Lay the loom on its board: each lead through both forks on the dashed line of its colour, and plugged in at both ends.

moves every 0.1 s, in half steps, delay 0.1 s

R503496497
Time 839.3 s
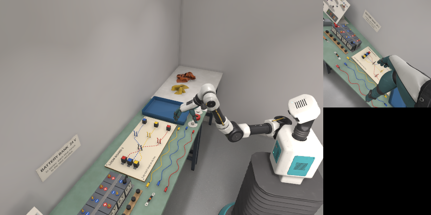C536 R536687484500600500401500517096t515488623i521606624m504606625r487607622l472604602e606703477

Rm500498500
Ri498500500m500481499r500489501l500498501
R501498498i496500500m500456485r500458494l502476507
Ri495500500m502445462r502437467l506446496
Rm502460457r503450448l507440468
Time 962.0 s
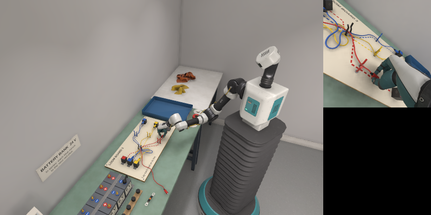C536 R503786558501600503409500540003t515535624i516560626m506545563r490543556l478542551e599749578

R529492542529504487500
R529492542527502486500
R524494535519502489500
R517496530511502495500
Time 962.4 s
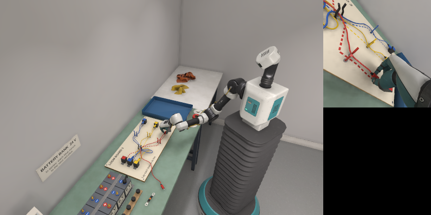C536 R509785567510597521409500542003t515535624i516560626m506545563r490543556l478542551e599749579

R510496518505500498500
hold
hold
hold
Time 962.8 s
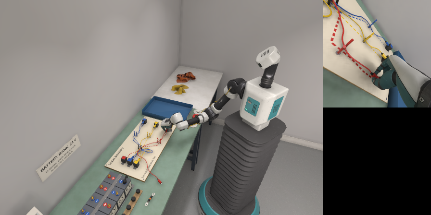C536 R510785571512596524409501542003t515535624i516560626m506545563r490543556l478542551e600749581

hold
hold
hold
R499498498
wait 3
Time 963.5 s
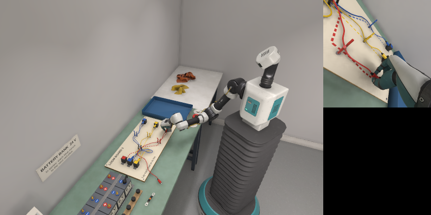C536 R510785571512596524409501543003t515535624i516560626m506545563r490543556l478542551e600749580

R502498499503498501500
R502498499504496500500
R503498501504496498500
R503496501504496498500
R503496503
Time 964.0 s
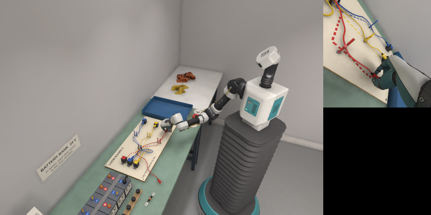C536 R510785571512596526409500541003t515535624i516560626m506545563r490543556l478542551e600749580

R503496503502498499500
R503496503
R503496503
R506498504t499507498i501491497r500500501
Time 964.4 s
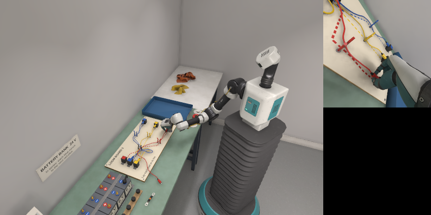C536 R510785572512595528408500539003t515535624i516560626m506545563r490543556l478542551e600749581

R504496505
R504496505
R504496505t500510497i501491497
R505498507t500512496i502489496r500500499
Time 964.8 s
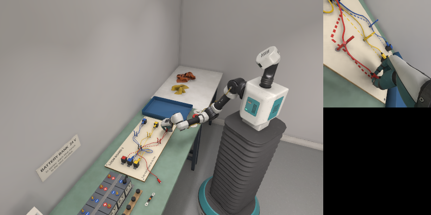C536 R511785572512595527408500539003t515535625i516559625m506545563r490543557l478542551e601749582

Rt500513496i502487496
R505498507502504499500t500515495i502486495
R503498507502508499500t500516494i502484494
R503498507502512499500t500517494
